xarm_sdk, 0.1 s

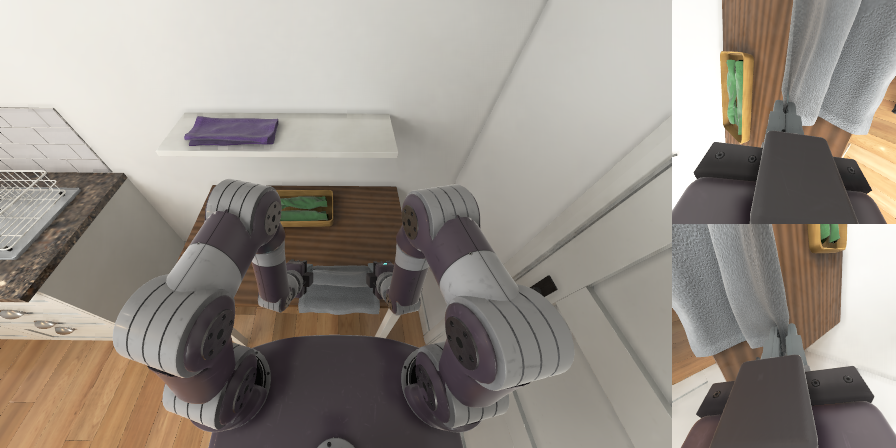R 385 -118 137, 70 16 -69, 70 0 71, 11. L 387 92 136, 68 -22 -70, -72 2 -70, 5. Base. Head 0 52. Camera 17 1 845, 61 0 -79, 0 -100 0
right.set_servo_cartesian([385.3, -118.1, 136.9, 134.3, -6.3, 96.8])
right.set_gripper_position(100)
left.set_servo_cartesian([386.7, 92.0, 135.8, -135.2, -8.5, -99.8])
left.set_gripper_position(46)
base.move(0.0, 0.0, 0.0)
head.move(0.1, 52.1)

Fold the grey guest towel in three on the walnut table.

right.set_servo_cartesian([396.1, -118.8, 136.7, 134.2, -6.4, 96.8])
right.set_gripper_position(68)
left.set_servo_cartesian([396.9, 91.5, 135.9, -135.1, -8.4, -99.8])
left.set_gripper_position(33)
base.move(-8.2, 0.3, 0.0)
